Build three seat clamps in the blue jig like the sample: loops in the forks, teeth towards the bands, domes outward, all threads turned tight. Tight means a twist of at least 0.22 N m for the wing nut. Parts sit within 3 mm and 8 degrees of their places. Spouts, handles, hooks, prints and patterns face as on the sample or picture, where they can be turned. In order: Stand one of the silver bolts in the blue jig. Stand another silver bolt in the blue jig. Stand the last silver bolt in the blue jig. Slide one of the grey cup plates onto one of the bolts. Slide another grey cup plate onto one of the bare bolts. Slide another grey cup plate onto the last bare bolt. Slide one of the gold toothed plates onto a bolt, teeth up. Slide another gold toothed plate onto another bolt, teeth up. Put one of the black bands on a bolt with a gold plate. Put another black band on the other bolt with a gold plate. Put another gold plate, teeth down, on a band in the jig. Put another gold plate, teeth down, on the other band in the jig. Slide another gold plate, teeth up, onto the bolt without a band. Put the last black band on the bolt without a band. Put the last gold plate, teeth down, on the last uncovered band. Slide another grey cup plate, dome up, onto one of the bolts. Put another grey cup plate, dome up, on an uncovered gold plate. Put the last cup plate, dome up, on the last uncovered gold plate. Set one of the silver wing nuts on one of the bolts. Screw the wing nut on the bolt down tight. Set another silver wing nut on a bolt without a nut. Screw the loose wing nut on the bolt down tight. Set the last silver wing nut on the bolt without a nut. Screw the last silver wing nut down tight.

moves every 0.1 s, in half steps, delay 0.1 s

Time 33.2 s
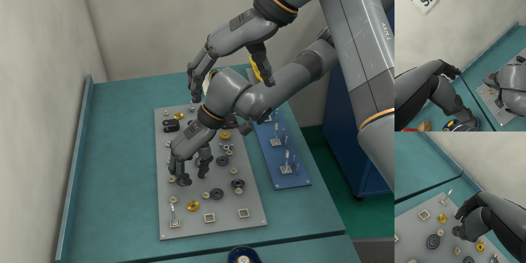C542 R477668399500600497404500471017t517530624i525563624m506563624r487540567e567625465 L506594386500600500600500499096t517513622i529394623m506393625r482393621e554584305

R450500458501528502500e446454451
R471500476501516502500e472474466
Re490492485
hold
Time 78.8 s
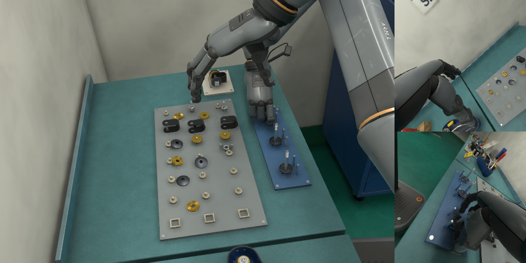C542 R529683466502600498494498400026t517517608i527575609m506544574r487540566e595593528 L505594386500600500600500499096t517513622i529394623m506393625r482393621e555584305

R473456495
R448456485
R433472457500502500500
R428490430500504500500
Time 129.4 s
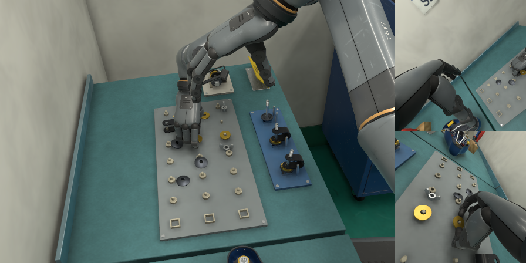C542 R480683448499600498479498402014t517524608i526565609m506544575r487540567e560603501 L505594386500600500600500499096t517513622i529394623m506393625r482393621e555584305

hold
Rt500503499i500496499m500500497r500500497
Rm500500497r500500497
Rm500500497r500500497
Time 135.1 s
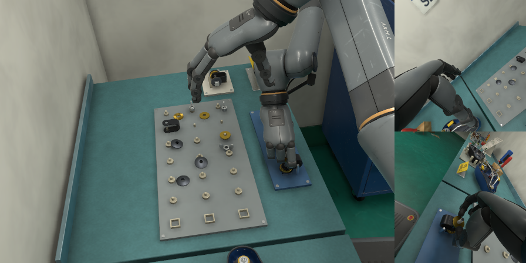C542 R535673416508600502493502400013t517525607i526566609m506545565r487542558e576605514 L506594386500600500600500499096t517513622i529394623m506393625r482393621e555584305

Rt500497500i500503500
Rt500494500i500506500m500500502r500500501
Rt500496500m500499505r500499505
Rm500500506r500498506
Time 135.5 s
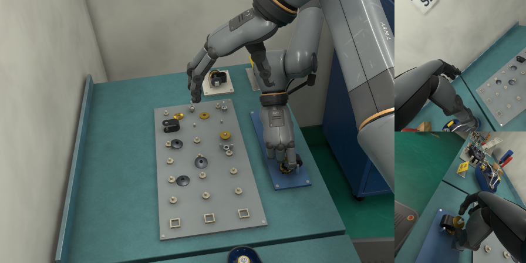C542 R535674416508600502493502400021t517521607i526571609m506545566r487542559e576605514 L505594386500600500600500499096t517513622i529394623m506393625r482393621e555584305

Rm500500506r500499505
Rm500500505r500499504
hold
R498496501
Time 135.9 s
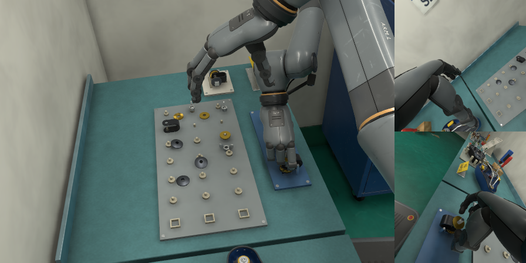C542 R535674416508600502493502400022t517520607i526573609m506544574r487540565e576605514 L505594386500600500600500499096t517513622i529394623m506393625r482393621e555584305

R490482499m500500501
R477466500
R449470516498498501500
R424482536498494501500
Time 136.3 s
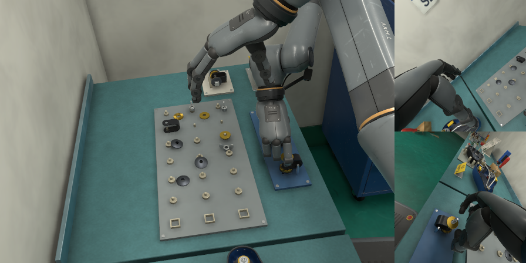C542 R531669416507600502493502400022t517520607i526573609m506544575r487540566e575603514 L506594386500600500600500499096t517513622i529394623m506393625r482393621e555584305

R416500562498492501500
R421510580498490504500
R425514592498488504500
R427514591499486506500
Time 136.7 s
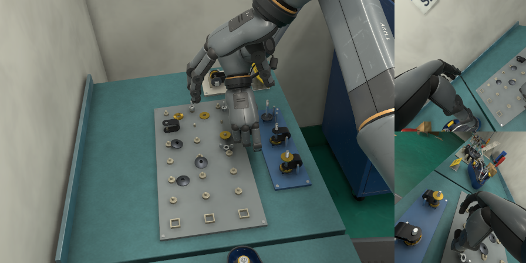C542 R512670433505600500500500400022t517520607i526573609m506544575r487540566e570598515 L505594386500600500600500499096t517513622i529394623m506393625r482393621e555584305

R426514589499484506500
R426514589499484506500
R426514589500486504500
R426514589500486504500
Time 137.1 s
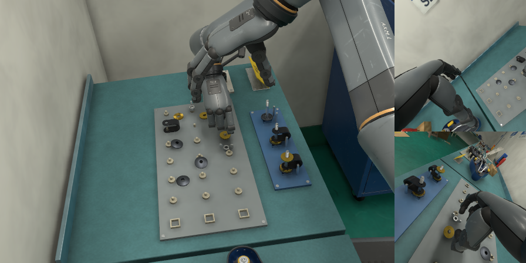C542 R496672452502600500511499401022t517520607i526573609m506544575r487540566e566597511 L505594386500600500600500499096t517513622i529394623m506393625r482393621e555584305

R428516588500488504500
R432514583500490504500
R444510566500494504500
R463508547501496502500
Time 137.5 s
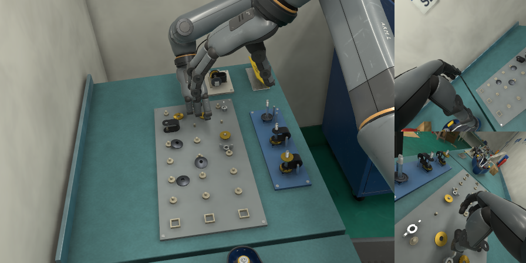C542 R482675469499600498519499402022t517520607i526573609m506544575r487540566e557597501 L505594386500600500600500499096t517513622i529394623m506393625r482393621e555584305

R483504525
R494500509
hold
hold
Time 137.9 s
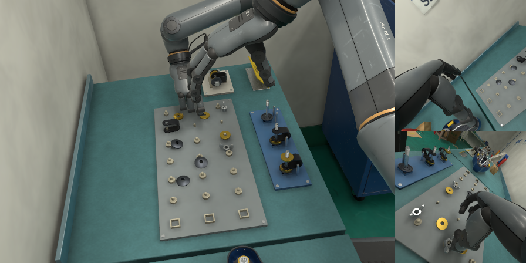C542 R480676472499600499520499402022t517520607i526573609m506544575r487540566e554597498 L505594386500600500600500499096t517513622i529394623m506393625r482393621e555584305

R512512504
R522524510
R529534512499500498500
R526536512
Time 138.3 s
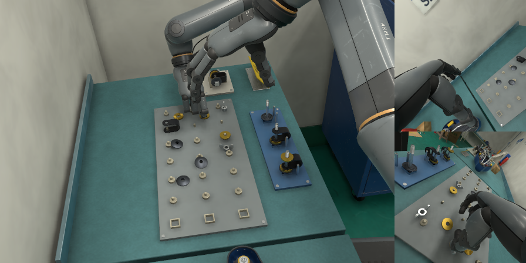C542 R483679473499600499520499402022t517520607i526573609m506544575r487540566e556598500 L505594386500600500600500499096t517513622i529394623m506393625r482393621e555584305

R518534505
R506526501
R500514500
hold
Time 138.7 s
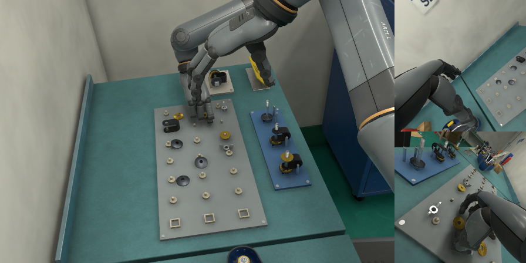C542 R486686475500600499520499402022t517520607i526573609m506544575r487540566e557601498 L505594386500600500600500499096t517513622i529394623m506393625r482393621e555584305

hold
hold
Rt500505500i499495500
hold
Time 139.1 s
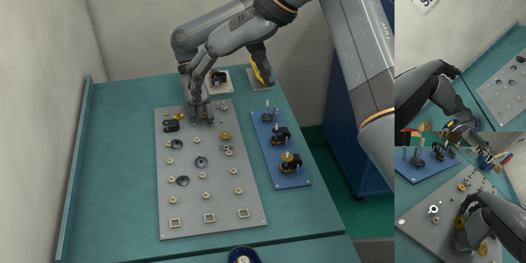C542 R485686475500600499520499402021t517520607i526572609m506544575r487540566e557601498 L506594386500600500600500499096t517513622i529394623m506393625r482393621e555584305

Ri499495500
Ri499495500
Rt500502500i499495500
Rt500502500i500499500
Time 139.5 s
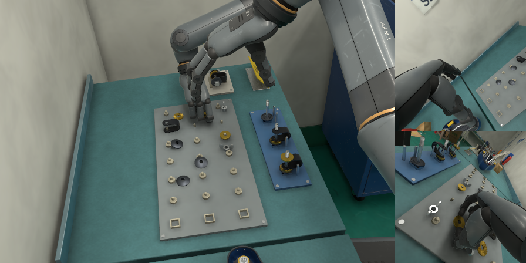C542 R485686475500600499520499402014t517524608i526565609m506544575r487540566e557601498 L505594386500600500600500499096t517513622i529394623m506393625r482393621e555584305

Rt501500500i500499499
Rt501502499i500497498m500500497r500500498
Rr500500497
Rt500503499i499495499m500500497r500500497
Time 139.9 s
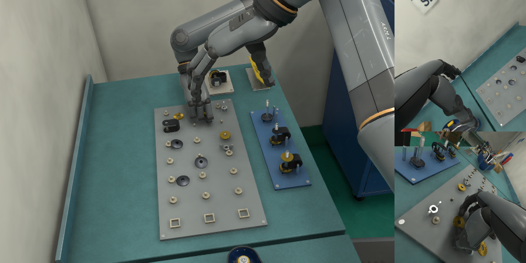C542 R485686475500600499520499402013t517525607i526565609m506544573r487540565e557601499 L505594386500600500600500499096t517513622i529394623m506393625r482393621e555584305

Rt500503499m500500497r500500497
Rm500500497r500500497
Rm500500497r500500497
R500494500e501492509
